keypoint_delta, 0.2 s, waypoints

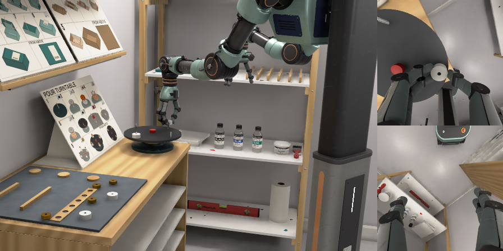R 244 369 2284, 0 100 0, -79 0 -61, 126, tips 0 -75 146, 12 74 147, -12 74 147. L -65 499 2025, 0 100 0, 69 0 72, 22, tips 0 20 145, 12 -21 147, -12 -18 146. Base. Camera 595, 1 25 97, 100 -3 0

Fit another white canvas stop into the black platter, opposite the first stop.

R500500500 L500509500489500489510500511t500483494i500516495m500512496 B500500500
